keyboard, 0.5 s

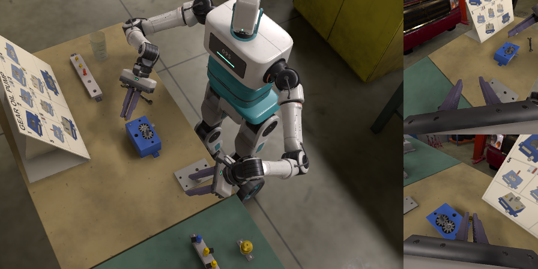R -202 1468 994, -33 69 -64, -89 0 45, 11. L 52 1411 679, -69 71 11, 16 0 99, 50. Base. Camera 2564, 5 85 53, 100 -6 0

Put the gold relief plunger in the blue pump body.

R> d35 f22 s48 q7 x11
